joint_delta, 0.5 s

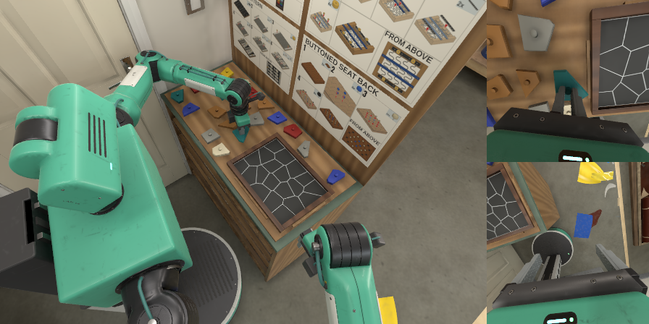R joints 93 66 -70 131 -73 106 -112, 402 -287 297, 0 0 -100, 0 -100 0, 110. L joints 59 61 -66 120 75 -93 47, 485 297 91, 1 -1 -100, -14 -99 1, 13. Torso joints 661. Base. Camera 215 -320 965, 21 47 -86, 90 -44 -2

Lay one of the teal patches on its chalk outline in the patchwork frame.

R501501501501501500500500 L559304460400480452281487 B500500500
